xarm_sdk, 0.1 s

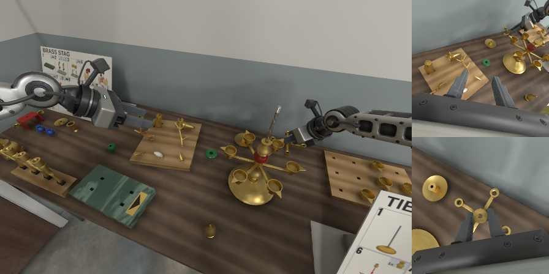R 606 -242 66, 43 25 -86, 51 -86 0, 27. L 458 230 237, 49 -59 -65, -77 -64 0, 50. Base. Head 8 45. Camera 121 11 529, 70 10 -71, 14 -99 0
right.set_servo_cartesian([606.4, -242.1, 66.4, 179.9, -30.2, 30.5])
right.set_gripper_position(212)
left.set_servo_cartesian([458.1, 229.7, 237.5, 179.8, -49.8, -49.9])
left.set_gripper_position(383)
base.move(0.0, 0.0, 0.0)
head.move(8.0, 45.1)

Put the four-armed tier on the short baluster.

right.set_servo_cartesian([593.4, -250.0, 122.4, 180.0, -30.2, 30.5])
right.set_gripper_position(135)
left.set_servo_cartesian([457.7, 229.8, 237.8, 179.8, -49.8, -49.9])
